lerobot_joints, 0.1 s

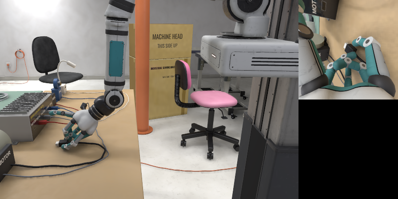R joints 6 72 103 -20 -45 -142, 668 4 22, 75 17 -64, -64 46 -62, 98, tips 0 -119 127, 29 -9 147, -13 -17 93, -18 25 147, 12 4 124. Torso joints 863. Camera 310 774 452, 5 -95 -32, -100 -5 1
{"j1.pos": 5.5, "j2.pos": 71.7, "j3.pos": 103.3, "j4.pos": -20.0, "j5.pos": -45.4, "j6.pos": -141.6, "grip.pos": 62, "thumb_x.pos": 0.0, "thumb_y.pos": -118.8, "thumb_z.pos": 126.9, "index_x.pos": 29.0, "index_y.pos": -9.3, "index_z.pos": 146.5, "middle_x.pos": -12.7, "middle_y.pos": -16.7, "middle_z.pos": 93.3, "ring_x.pos": -17.9, "ring_y.pos": 24.9, "ring_z.pos": 146.9, "little_x.pos": 12.2, "little_y.pos": 4.1, "little_z.pos": 123.7, "t1.pos": 863.1}

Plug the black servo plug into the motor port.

{"j1.pos": 5.5, "j2.pos": 71.7, "j3.pos": 103.3, "j4.pos": -20.0, "j5.pos": -45.3, "j6.pos": -141.6, "grip.pos": 62, "thumb_x.pos": 0.0, "thumb_y.pos": -119.7, "thumb_z.pos": 126.7, "index_x.pos": 26.0, "index_y.pos": -8.3, "index_z.pos": 147.0, "middle_x.pos": -12.7, "middle_y.pos": -16.6, "middle_z.pos": 93.5, "ring_x.pos": -15.9, "ring_y.pos": 22.4, "ring_z.pos": 147.4, "little_x.pos": 13.0, "little_y.pos": 3.9, "little_z.pos": 122.9, "t1.pos": 863.1}
